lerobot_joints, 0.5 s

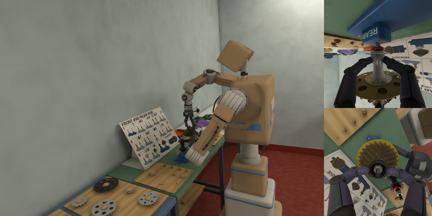R joints 111 -4 -112 80 -70 23 31, 403 -57 969, 1 0 -100, -80 60 -1, 36, tips 0 -27 130, 0 26 129. L joints 33 18 -87 107 26 -45 -58, 400 -53 887, 69 -59 -42, 66 75 0, 17, tips 0 17 145, 0 -17 145. Torso joints 519. Base. Camera -199 1174 1426, 54 -81 -20, -84 -53 -11
{"right_j1.pos": 110.9, "right_j2.pos": -4.0, "right_j3.pos": -112.1, "right_j4.pos": 79.9, "right_j5.pos": -70.2, "right_j6.pos": 23.1, "right_j7.pos": 31.2, "right_grip.pos": 29, "right_thumb_x.pos": 0.0, "right_thumb_y.pos": -27.0, "right_thumb_z.pos": 130.1, "right_index_x.pos": 0.0, "right_index_y.pos": 25.9, "right_index_z.pos": 129.5, "left_j1.pos": 33.1, "left_j2.pos": 18.4, "left_j3.pos": -86.6, "left_j4.pos": 106.7, "left_j5.pos": 26.2, "left_j6.pos": -45.0, "left_j7.pos": -58.0, "left_grip.pos": 14, "left_thumb_x.pos": 0.0, "left_thumb_y.pos": 17.0, "left_thumb_z.pos": 144.6, "left_index_x.pos": 0.0, "left_index_y.pos": -16.9, "left_index_z.pos": 145.4, "t1.pos": 519.0, "forward.pos": 0.0, "left.pos": 0.0, "turn_left.pos": 0.0}

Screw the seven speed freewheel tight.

{"right_j1.pos": 110.4, "right_j2.pos": -4.5, "right_j3.pos": -111.9, "right_j4.pos": 78.7, "right_j5.pos": -70.9, "right_j6.pos": 23.4, "right_j7.pos": 95.8, "right_grip.pos": 17, "right_thumb_x.pos": 0.0, "right_thumb_y.pos": -12.5, "right_thumb_z.pos": 123.2, "right_index_x.pos": 0.0, "right_index_y.pos": 5.0, "right_index_z.pos": 119.5, "left_j1.pos": 33.0, "left_j2.pos": 18.4, "left_j3.pos": -86.6, "left_j4.pos": 106.6, "left_j5.pos": 26.4, "left_j6.pos": -44.9, "left_j7.pos": -58.1, "left_grip.pos": 2, "left_thumb_x.pos": 0.0, "left_thumb_y.pos": -12.0, "left_thumb_z.pos": 128.6, "left_index_x.pos": 0.0, "left_index_y.pos": 26.0, "left_index_z.pos": 117.4, "t1.pos": 519.5, "forward.pos": 0.0, "left.pos": 0.0, "turn_left.pos": 0.0}
